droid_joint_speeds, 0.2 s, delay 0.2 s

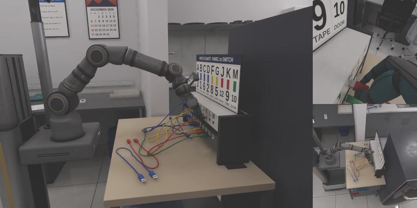R joints 13 36 7 76 137 -50 -58, 628 -157 144, 49 9 -87, -9 -98 -16, 2, tips 11 29 104, 13 51 105, 6 37 53. Torso joints 483. Base. Camera 352 -933 394, 12 97 -23, 99 -13 -3

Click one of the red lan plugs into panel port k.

[0.00, 0.02, 0.00, -0.03, 0.00, -0.01, 0.00, 1.00, 0.000, 0.000, 0.000, 0.000, 0.000, 0.000, 0.000, 0.000, 0.000, 0.000, 0.000, 0.000, 0.00]
